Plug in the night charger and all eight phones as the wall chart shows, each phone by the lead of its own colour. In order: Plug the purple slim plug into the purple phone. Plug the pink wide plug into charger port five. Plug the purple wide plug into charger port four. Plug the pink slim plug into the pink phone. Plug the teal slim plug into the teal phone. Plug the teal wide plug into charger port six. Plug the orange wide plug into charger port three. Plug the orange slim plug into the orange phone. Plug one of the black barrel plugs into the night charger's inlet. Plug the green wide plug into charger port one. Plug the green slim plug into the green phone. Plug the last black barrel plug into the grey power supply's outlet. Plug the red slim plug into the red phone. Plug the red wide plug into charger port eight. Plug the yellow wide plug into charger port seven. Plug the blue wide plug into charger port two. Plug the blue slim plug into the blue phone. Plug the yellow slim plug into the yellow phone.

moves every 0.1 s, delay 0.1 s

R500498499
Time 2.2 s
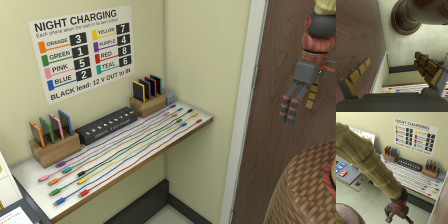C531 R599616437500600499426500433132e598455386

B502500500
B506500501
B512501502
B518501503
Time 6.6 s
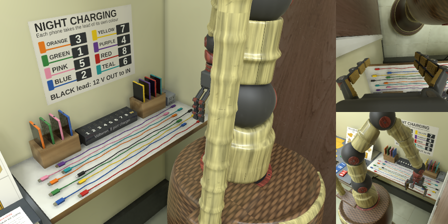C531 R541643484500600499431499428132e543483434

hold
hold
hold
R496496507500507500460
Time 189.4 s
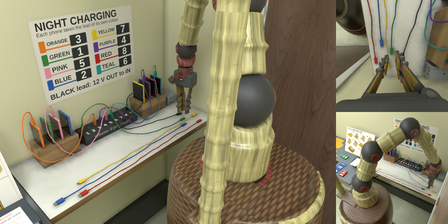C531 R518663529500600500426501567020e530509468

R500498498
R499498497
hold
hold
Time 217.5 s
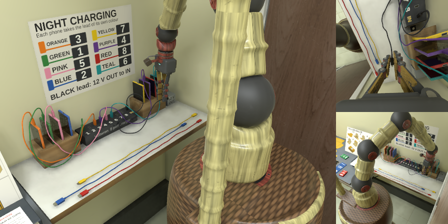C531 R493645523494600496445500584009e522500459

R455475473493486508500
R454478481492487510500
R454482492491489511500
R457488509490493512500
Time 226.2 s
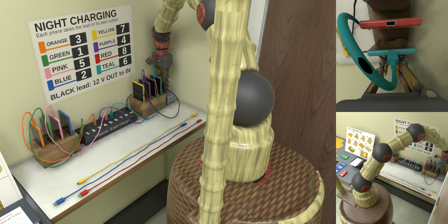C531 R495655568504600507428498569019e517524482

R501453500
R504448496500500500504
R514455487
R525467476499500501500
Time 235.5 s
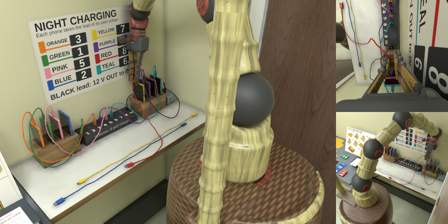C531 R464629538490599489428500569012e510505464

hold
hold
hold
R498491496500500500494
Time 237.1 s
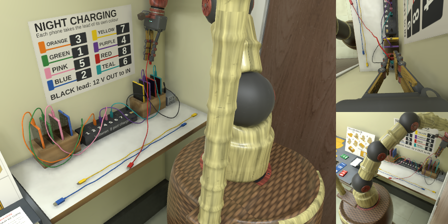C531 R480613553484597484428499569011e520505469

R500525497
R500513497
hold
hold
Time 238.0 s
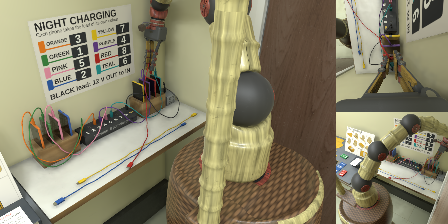C531 R480623553484598485428498569011e520509472

R497509493
R499506497
R500505499
R500506499
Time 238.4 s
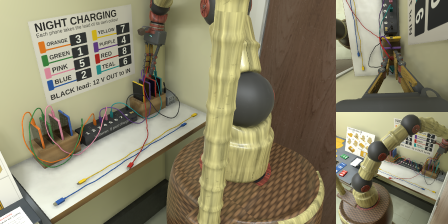C531 R479627552483597485428498569011e519510473

R500507498
R500509498
hold
hold
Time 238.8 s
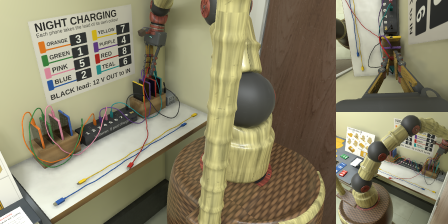C531 R479628552483597485428498569011e519511473

R500505498
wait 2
R500506497
R500507498500500500514
R500504498500500500506
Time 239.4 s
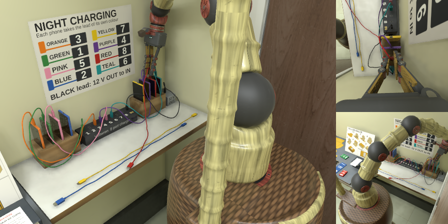C531 R479628552483597485428498569011e519511474

R500501498500500500510
R500500498
R500498498
hold
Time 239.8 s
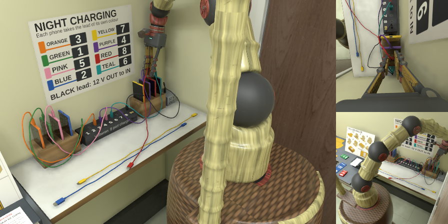C531 R479629552483597485428498569017e519512474

hold
hold
R500496499
R499483498
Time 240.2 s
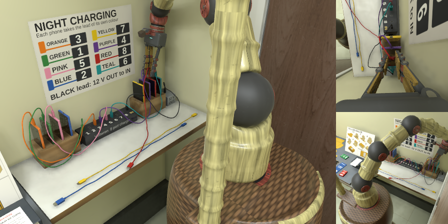C531 R479629552483597485428498569021e519511473

R498467496
R499452492
R503450485500500499505
R514463472502500498500
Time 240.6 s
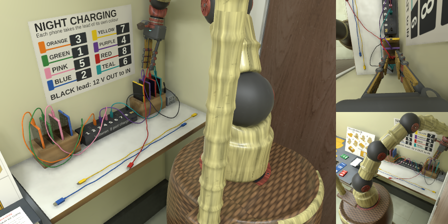C531 R479618551483597485428497569021e520506469

R524481460503500496500
R530494452503500495500
R531497451503500495497
R531500450503500495500
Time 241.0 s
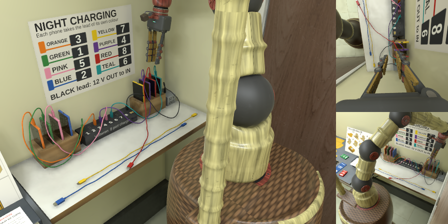C531 R487608537487599489428498569026e525492455

R531500451504500495500
R531500450503500495500
R530500450503500495500
R524504449503500494500
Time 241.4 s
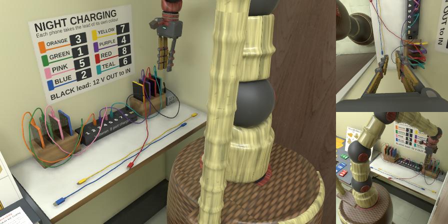C531 R500609518493600495428498569023e531482437

R516509447504499494500
R503516447503495496500
R491521450501492498500
R478526456499490499500
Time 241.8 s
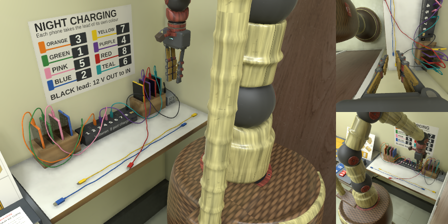C531 R507613497499600501426499568023e534477420

R470528462499490500500
R466529464499490500500
R466529465499490501500
R466529465500490501500
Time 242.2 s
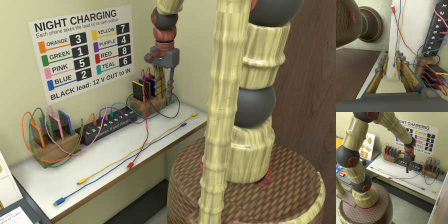C531 R496624481501600501418500557023e530478418

R466529465500491501500
R465529465499491501500
R465529467499491502500
R469532471499491502500
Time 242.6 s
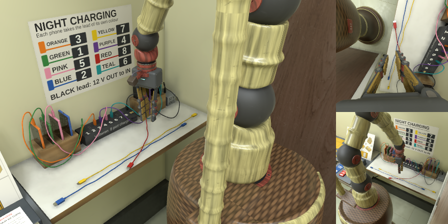C531 R482637466501600501411501545023e520482420

R475535475499492502500
R483538483500495501500
R491538491500498501500
R497534497
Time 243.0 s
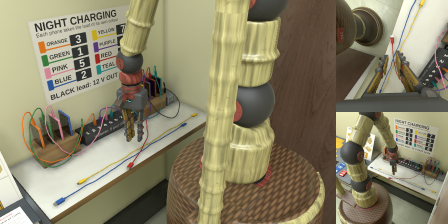C531 R471651456501600501406501535023e508490423

R500527500
R501515501
R502505500
hold
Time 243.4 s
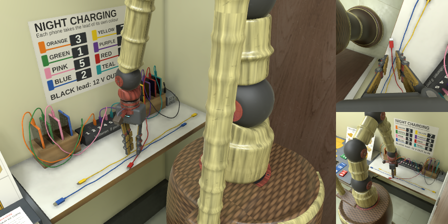C531 R470663455501600500406501535023e500497429

hold
hold
hold
hold
R501499501
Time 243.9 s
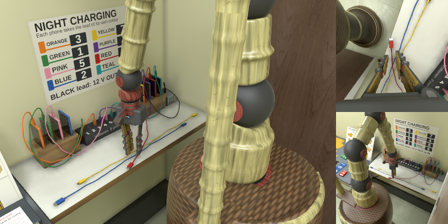C531 R470663455500600500406500535023e500497429

R502499502
hold
hold
hold
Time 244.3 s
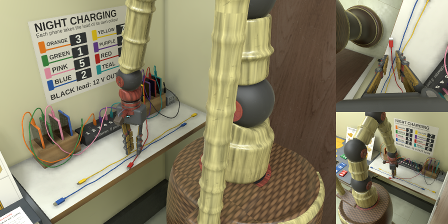C531 R470663456500600500406500535023e501497429

R499504492
R498509485500501501500
R498512483
R499511487
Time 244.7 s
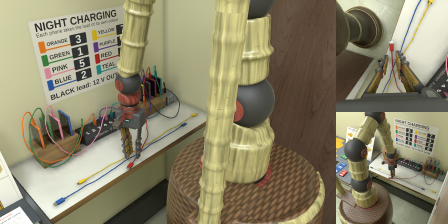C531 R469666452500600500407500536023e499498429

R500511493
R501510498
R501508500
R501506500
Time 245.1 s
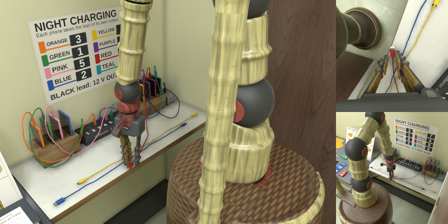C531 R469671450500600500407500536023e495502429

R502503499
R502502500500500500490
hold
hold
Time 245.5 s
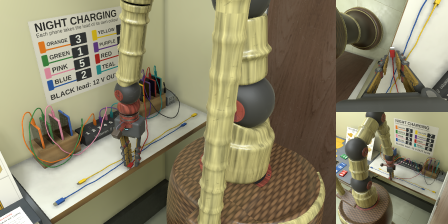C531 R469671450500600500407500536023e494503430

hold
hold
hold
hold
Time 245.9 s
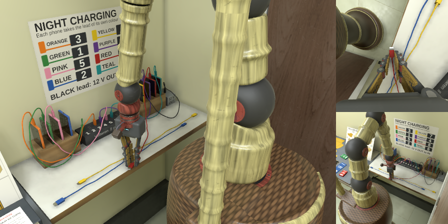C531 R469672450500600500407500536015e494503430

hold
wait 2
R500485500
R499468501
R496452502
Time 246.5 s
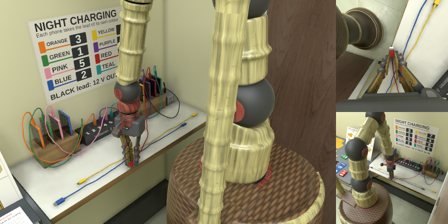C531 R469668450500600500407500536014e495502430

R491447505500501500500
R479452511503506498500
R468461517506511496500
R458470522507514494500
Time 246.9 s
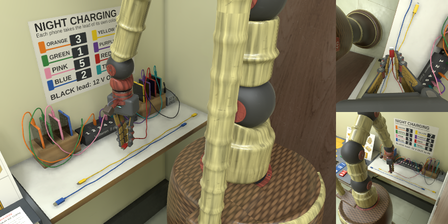C531 R463649453501600503409500541015e505490421

R453474524508515494500
R452476524508515495500
R454477524508515495500
R455479525509513495500
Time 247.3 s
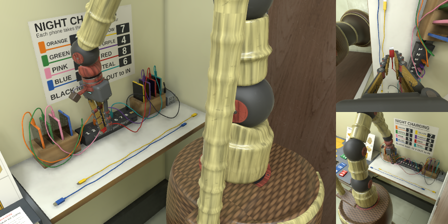C531 R443640462511599513419501559015e497491419

R457483526510511494500
R459489527511507492500
R461494527512503490500
R465499523512500490500
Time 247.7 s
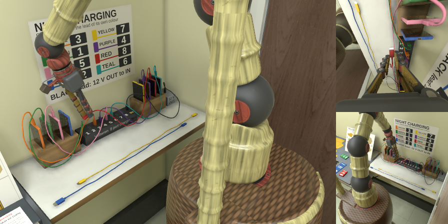C531 R426634473524594523428501570014e484498422

R469500517511499491500
R478499505507499495500
R486497495503499498500
R493493492
